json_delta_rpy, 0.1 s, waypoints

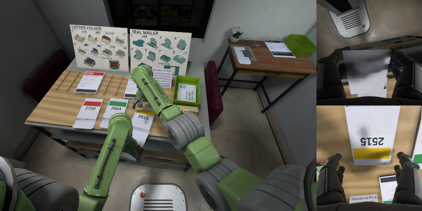R 554 69 67, 0 0 -100, 24 97 0, 126, tips 18 -74 146, 18 74 147, -18 74 146, -18 -74 146. L 293 143 55, -9 5 -100, 33 95 2, 91, tips 18 55 147, 18 -52 147, -18 -52 147, -18 54 147. Base. Head 0 55. Camera 104 1 730, 57 0 -82, 0 -100 0

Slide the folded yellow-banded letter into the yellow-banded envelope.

{"right": {"position": {"x": -1.8, "y": 6.9, "z": -17.0}, "rotation": {"roll": 0.0, "pitch": -0.1, "yaw": 0.5}, "thumb": {"thumb_x": 0.5, "thumb_y": 0.6, "thumb_z": 0.7}, "index": {"index_x": 0.0, "index_y": 0.2, "index_z": -0.1}, "middle": {"middle_x": 0.0, "middle_y": 0.1, "middle_z": -0.1}, "ring": {"ring_x": 0.0, "ring_y": -0.1, "ring_z": -0.1}}, "left": {"position": {"x": 5.0, "y": 6.8, "z": -6.0}, "rotation": {"roll": 3.8, "pitch": 0.7, "yaw": -0.4}, "grip": 0.60, "thumb": {"thumb_x": 0.0, "thumb_y": -7.0, "thumb_z": 0.4}, "index": {"index_x": 0.0, "index_y": 7.3, "index_z": 0.6}, "middle": {"middle_x": 0.0, "middle_y": 7.1, "middle_z": 0.6}, "ring": {"ring_x": 0.0, "ring_y": -8.1, "ring_z": 0.3}}, "base": {"forward": -0.1, "left": -0.2, "turn_left": 0.0}, "head": {"pan": -0.6, "tilt": 0.0}}
